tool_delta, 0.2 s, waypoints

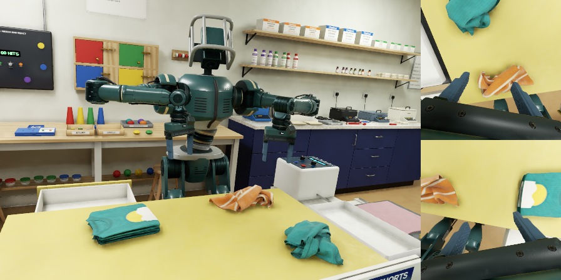R -86 327 1099, 9 99 -5, -69 3 -72, 85. L 282 323 1118, 0 100 0, -100 0 1, 82. Base. Camera 1368, 2 23 97, 100 -8 0

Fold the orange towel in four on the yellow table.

R485477524503504482494 L493531528500500518493 B500500500
